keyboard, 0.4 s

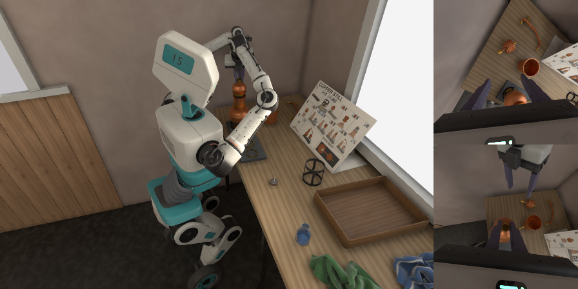R 80 598 1286, 4 86 50, 100 0 -9, 22. L 138 672 1457, 21 97 -10, 78 -23 -59, 85. Base. Camera 914, -4 62 78, 100 6 0

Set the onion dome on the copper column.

R> f2 s1 x22
